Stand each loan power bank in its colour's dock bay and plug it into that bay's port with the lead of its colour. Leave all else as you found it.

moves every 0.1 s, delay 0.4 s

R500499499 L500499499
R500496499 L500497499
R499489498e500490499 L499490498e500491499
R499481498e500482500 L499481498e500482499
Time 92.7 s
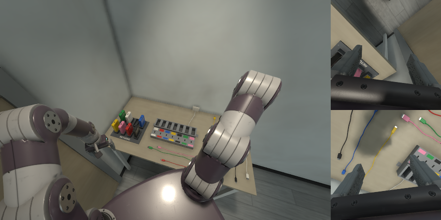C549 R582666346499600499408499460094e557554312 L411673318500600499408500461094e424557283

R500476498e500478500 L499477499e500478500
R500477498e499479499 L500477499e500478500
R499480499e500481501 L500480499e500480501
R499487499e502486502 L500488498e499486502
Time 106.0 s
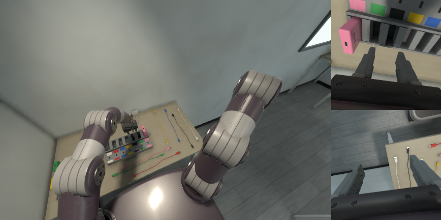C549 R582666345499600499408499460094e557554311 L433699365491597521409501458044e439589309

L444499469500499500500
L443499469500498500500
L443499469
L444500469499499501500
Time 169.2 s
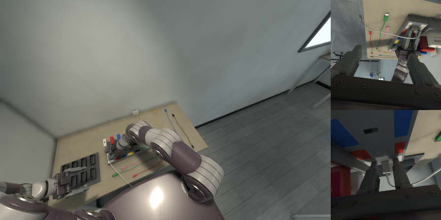C549 R401721328435570471541500409030e471623321 L394684286556573540453487588094e385577255

R526484477505501498500
R525494470510504495500
R521501473517509487500
R519505478521513479500
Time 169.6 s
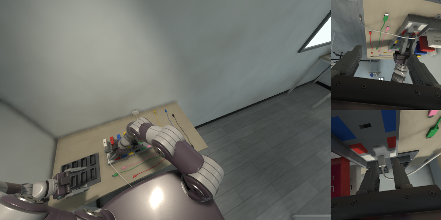C549 R406716327435570471541500409030e472618321 L394685286556573540454487588094e385578255

R519505481516517473500
R518504483508521470500
R516503487502522473500
R514502489498522478500
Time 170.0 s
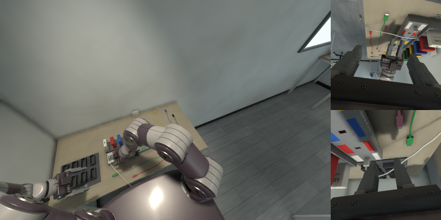C549 R415714317444582492532513406034e473604310 L394685286556573540454487588094e385578255

R513502488495521481500e481502493 Le499500500
R513502485492523482500
R514500481489531482500
R514499478488535483500
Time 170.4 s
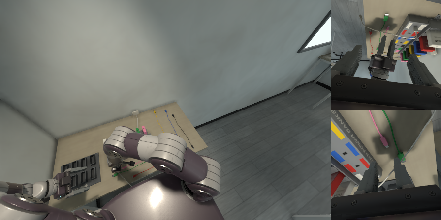C549 R422715311482597513509515401034e462596296 L394685287555573540453487588094e385578256

R515502473489531487500
R514506471492523491500
R513512474495513496500
R510517481498505499500
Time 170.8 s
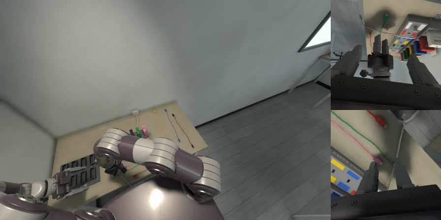C549 R427714304512599501470504405034e457597294 L394683287555573540453487588094e385576256

R506522490
R503523497
R501518500
R501510500500501500466
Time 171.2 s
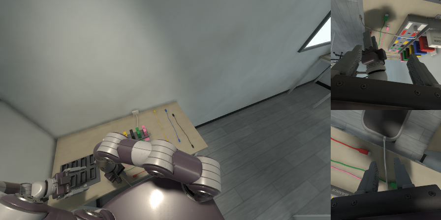C549 R433718292521597486445500417034e455601293 L394683287556573540454487588094e385576256

hold
R501500499500500501500
hold
hold
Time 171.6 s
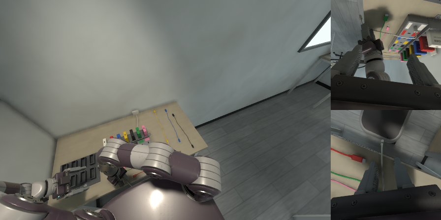C549 R434727291522597486444500417034e454610292 L394683287555573540453487588094e385576256

hold
hold
hold
hold
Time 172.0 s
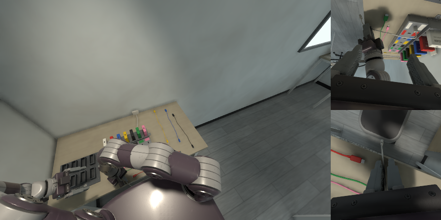C549 R434727291521597485444500417002e454610292 L394683287555573540453487588094e385576256

hold
hold
R501494500
R500487501
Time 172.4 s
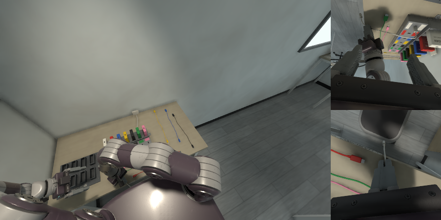C549 R434727291521597485444500417001e454610292 L394683287556573540453487588094e385576256

R498477502
R496469503
R497465504500498499500
R500465506500495499500
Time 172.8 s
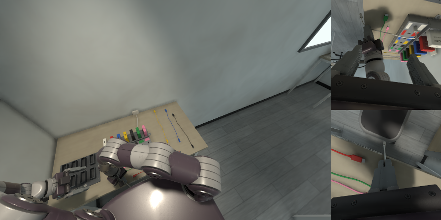C549 R434726291521597486444500417001e454610292 L394683287556573540453487588094e385576256

R507472511500486500500
R515481516500476500500
R522488522501466499500
R526494525501459499500
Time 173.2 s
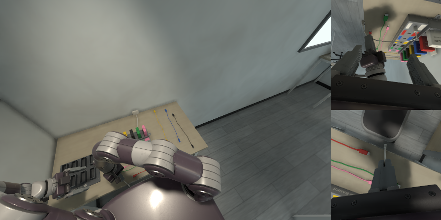C549 R432712293521597486446500416001e456599292 L394683287556573540454487588094e385576256

R526499524501459500500
R523502521501464500500
R516508515501474499500
R508515509501484500500
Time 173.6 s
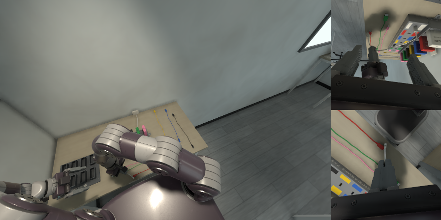C549 R438705301525597495484500401001e459590294 L394683287556573540454487588094e385576256

R503521503501492500500
R499524500
R496524498
R494522496
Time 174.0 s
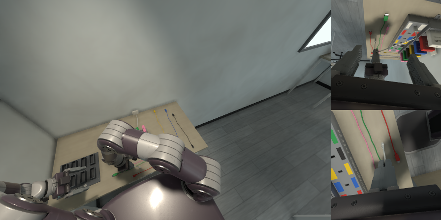C549 R446707309525597507530499405001e461588296 L394683287556573540453487588094e385576256

R491520495
R488518495
R488516495
R488515495
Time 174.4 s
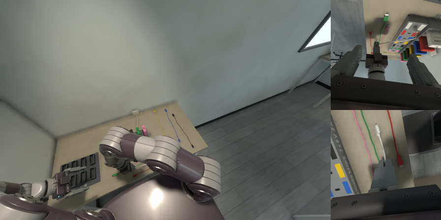C549 R445718309525596509534500406001e458597296 L394683287555573540453487588094e385576256

R491511496
R495507497
R498502499
hold
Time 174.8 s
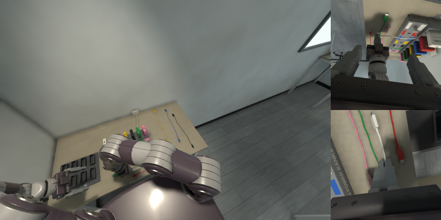C549 R440726307525596509534500406001e456607294 L394683287555573540453487588094e385576256

R501499500
hold
hold
hold
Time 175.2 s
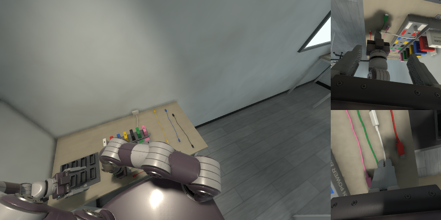C549 R437729306524597509534500406001e455611293 L394683287555573540453487588094e385576256

hold
R502499500
hold
hold
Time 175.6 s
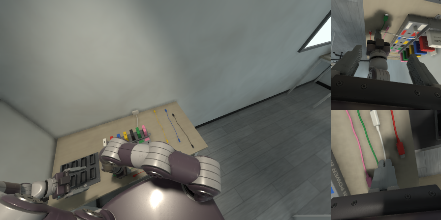C549 R437729306524597509534500406001e455611293 L394683287556573540453487588094e385576256

hold
hold
hold
hold
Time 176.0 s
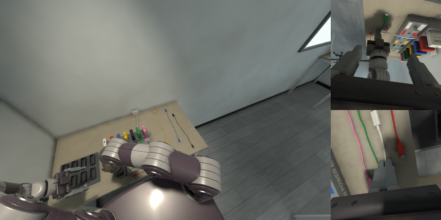C549 R438729306524597509534500406001e455611293 L394683287556573540453487588094e385576256

hold
hold
hold
hold
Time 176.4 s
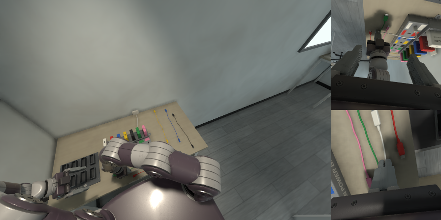C549 R438729306524597509534500406001e455611293 L394683287556573540453487588094e385576256

hold
hold
hold
hold
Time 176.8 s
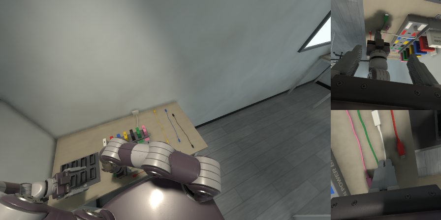C549 R438729306524597509534500406001e455611293 L394683287556573540453487588094e385576256

hold
hold
hold
hold
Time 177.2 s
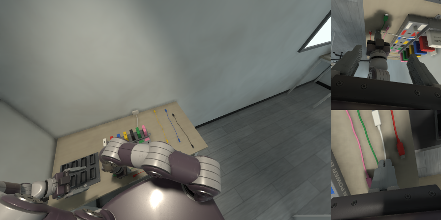C549 R438729306524597509534500406001e455611293 L394683287556573540453487588094e385576256

hold
hold
hold
hold
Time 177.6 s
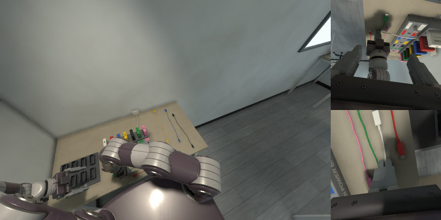C549 R438729306524597509534500406001e455611293 L394683287556573540453487588094e385576256

hold
hold
hold
R501499499500500500522
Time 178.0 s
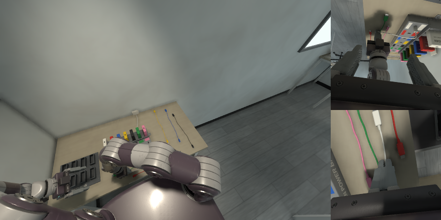C549 R438729306524597509534500406001e455611293 L394683287556573540453487588094e385576256

hold
hold
hold
R501498500
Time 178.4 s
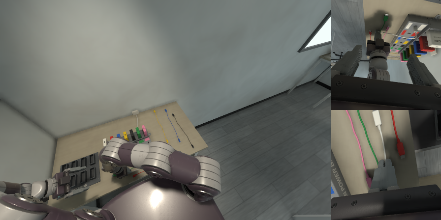C549 R438729306524597509534500406001e455611293 L394683287556573540453487588094e385576256

R501493500
R503485499
R506476499
R510469498
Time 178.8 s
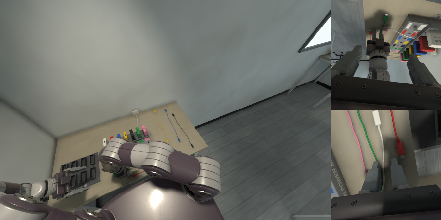C549 R438729306524597509534500406023e455611293 L394683287556573540453487588094e385576256

R518466496
R525465495
R529467494
R528472495
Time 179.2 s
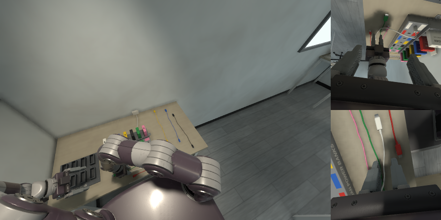C549 R439721306524597509534500406023e456605293 L394683287556573540454487588094e385576256

R521479496
R513487497
R507494498
hold
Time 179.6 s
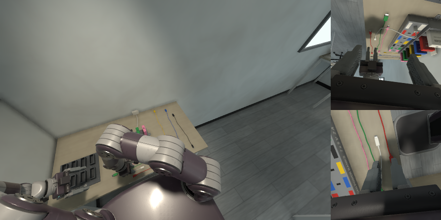C549 R449707304524597509534501406023e460588292 L394683287556573540454487588094e385576256

hold
hold
B505504500
B516513500
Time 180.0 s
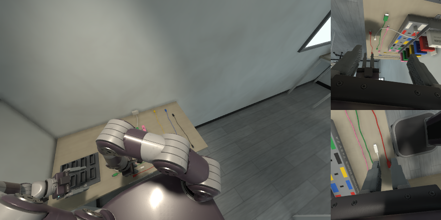C549 R454702303524597509534500406023e464581292 L394683287556573540453487588094e385576256

B528522500
B535527499
B535528499
B529523500
B517514500
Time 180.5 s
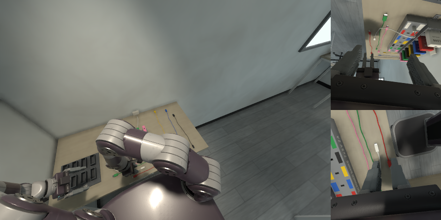C549 R452702304524597509534501406023e461581293 L393682287555573540454487588094e382576257

hold
hold
hold
hold
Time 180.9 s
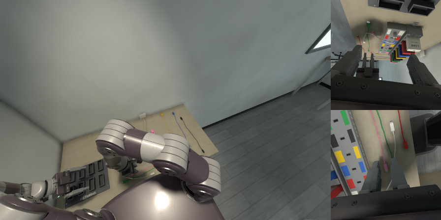C549 R455703302525596509534500406023e466581290 L395684286556573540453488588094e388576254

R496501503
hold
hold
hold
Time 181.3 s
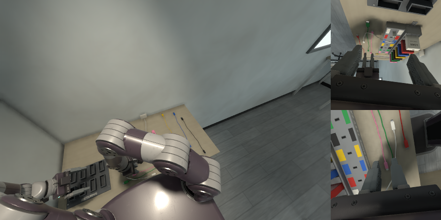C549 R453702303524597509534501406023e462581292 L394683287555573540454487588094e384576256

hold
hold
R507504499501500496519
R515510498502499491500
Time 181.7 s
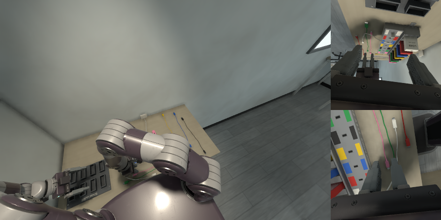C549 R454702303525596509534500406023e464581291 L394684287556573540454487588094e386576255

R526519497504498485500
R536525496507498480500
R540527495509497478500
R538526496510496478500
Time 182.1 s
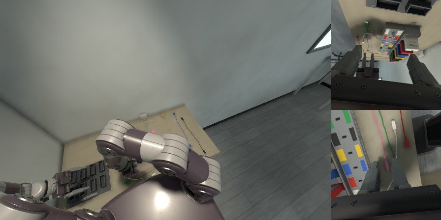C549 R455703303527596510534500406041e463582291 L394683287555573540453487588094e385576256

R529520497508496484500
R519512498506498490500
R510505499503499495500
hold
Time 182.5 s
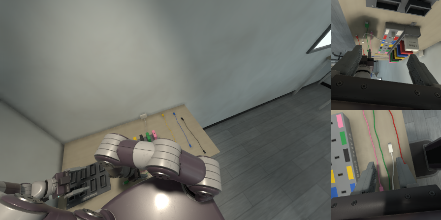C549 R468713302552583519537498407042e457598287 L394683287555573540453487588094e385576256

hold
hold
hold
R503507501500501501478
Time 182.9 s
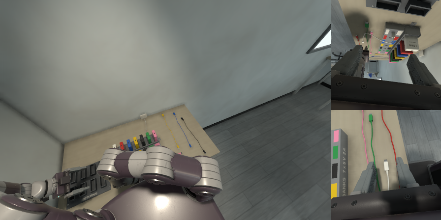C549 R477719301565570529541500409042e455611283 L394683287555573540453487588094e385576256

R505515504
R506518505500501500500
R505518504500502500500
R503515501500501501500
R502510500
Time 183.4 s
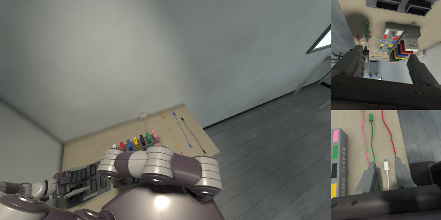C549 R477720301565571529540500408022e455612283 L394683287556573540453487588094e385576256

R501505499
R501505499500500501479
hold
hold
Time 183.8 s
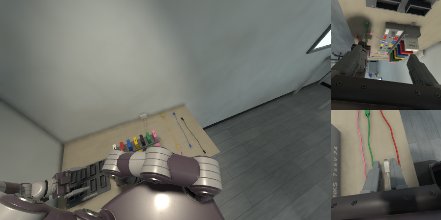C549 R479728303565571527538500408020e455619285 L394683287555573540453487588094e385576256

hold
hold
hold
R500498502
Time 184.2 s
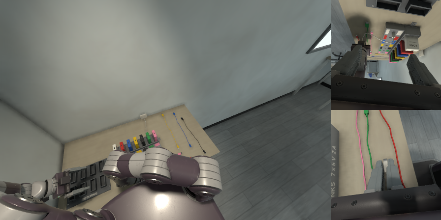C549 R479728303566570527538500408011e455620285 L394683287555573540453487588094e385576256

R498490502500500504500
R492475503500500509500
R485462504500499516500
R475455506499499524500
R467452507498499530500
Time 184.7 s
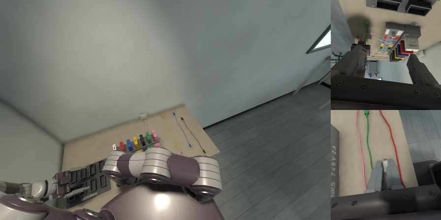C549 R479728303565571527539500408011e455619285 L394683287555573540453487588094e385576256

R464451508497500532500
R462451509495500533500
R458453511493499532500
R455456514492498530500
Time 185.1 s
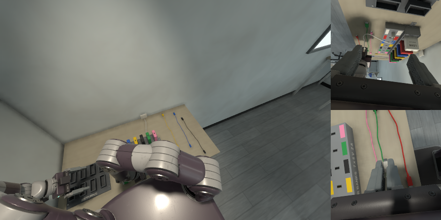C549 R472714305545585527539509408011e459596287 L394683287556573540454487588094e385576256

R453459516490497529500
R451461518489496527500
R449463519488495525500
R448466517486494523500
